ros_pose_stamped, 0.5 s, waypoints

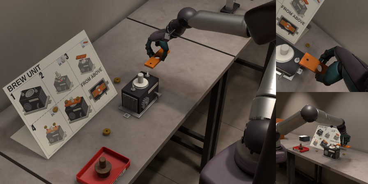R 660 -96 159, 0 0 -100, 95 32 0, 35, tips 15 22 124, 24 71 125, 6 71 125, -10 41 57, -22 41 52. Base. Camera -381 792 1167, 60 -45 -66, -61 -79 0
pose: {position: {x: 0.6598, y: -0.0961, z: 0.1589}, orientation: {x: 0.582, y: 0.813, z: 0.000, w: 0.001}}
gripper: {position: 0.0346}
thumb: {thumb_x: 0.0146, thumb_y: 0.0217, thumb_z: 0.1243}
index: {index_x: 0.0236, index_y: 0.0713, index_z: 0.1255}
middle: {middle_x: 0.0062, middle_y: 0.0714, middle_z: 0.1251}
ring: {ring_x: -0.0098, ring_y: 0.0411, ring_z: 0.0570}
little: {little_x: -0.0215, little_y: 0.0411, little_z: 0.0520}
base: {forward: 0.0000, left: 0.0000, turn_left: 0.000}

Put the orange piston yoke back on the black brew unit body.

pose: {position: {x: 0.6209, y: 0.0142, z: 0.1809}, orientation: {x: 0.576, y: 0.817, z: 0.001, w: 0.001}}
gripper: {position: 0.0207}
thumb: {thumb_x: 0.0171, thumb_y: 0.0426, thumb_z: 0.1191}
index: {index_x: 0.0225, index_y: 0.0603, index_z: 0.1233}
middle: {middle_x: 0.0055, middle_y: 0.0613, middle_z: 0.1220}
ring: {ring_x: -0.0106, ring_y: 0.0418, ring_z: 0.0565}
little: {little_x: -0.0217, little_y: 0.0415, little_z: 0.0507}
base: {forward: 0.0002, left: -0.0001, turn_left: 0.000}
